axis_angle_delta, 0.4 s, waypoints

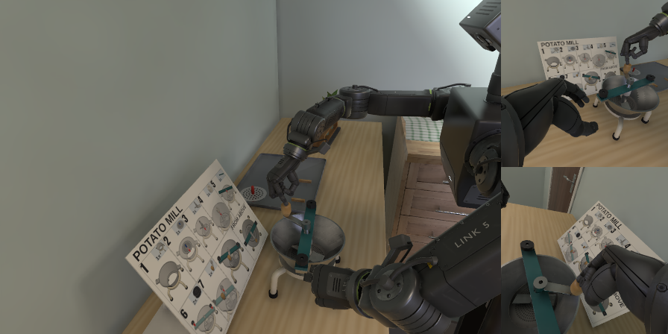R 507 204 1040, -16 20 -97, 75 66 1, 0, tips 18 37 67, 15 38 104, 5 37 63, -8 34 56, -19 32 50. L 363 417 1036, 0 -64 -77, -100 0 -1, 37, tips 12 -15 104, 20 -64 105, 5 -64 106, -8 -34 56, -18 -32 50. Base. Camera 340 841 1498, 33 -82 -47, -94 -33 -7

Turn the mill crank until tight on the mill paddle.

right position: -3.3 -3.5 -1.0; rotation: -0.95 -0.27 0.17 0.8; thumb: 0.1 0.1 0.1; index: -0.3 1.4 0.4; middle: 0.0 0.0 0.0; ring: 0.0 0.0 0.0; little: 0.0 0.0 0.0
left position: 0.1 0.0 -0.1; rotation: 0.45 0.88 0.10 0.1; gripper: 3.6; thumb: 0.0 0.0 0.0; index: 0.0 0.0 0.1; ring: 0.0 -0.1 -0.1; little: 0.0 0.0 -0.1
base: 0.0 0.0 0.0
